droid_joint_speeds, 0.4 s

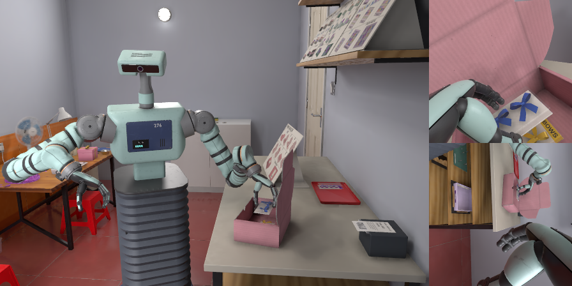R joints 27 63 -10 123 104 -75 -38, 465 -226 173, 53 2 -84, -3 100 0, 56, tips 13 5 105, 18 73 105, 4 74 105. L joints 12 28 8 128 45 -119 101, 458 366 99, 26 -15 -95, -63 -77 -5, 51, tips 13 -9 105, 18 -72 105, 4 -72 105. Torso joints 225. Base. Camera 1534 -151 573, -94 28 -20, 29 96 -2

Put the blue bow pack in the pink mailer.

[0.00, 0.00, 0.00, -0.01, 0.00, 0.00, -0.01, 0.30, 0.000, 0.000, 0.000, 0.000, 0.000, 0.000, 0.000, 0.000, 0.000, -0.20, 0.06, -0.27, -0.27, -0.46, 0.67, -0.07, 0.55, 0.000, 0.000, 0.000, 0.000, 0.000, 0.000, 0.000, 0.000, 0.000, 0.001, 0.000, 0.000, 0.000]
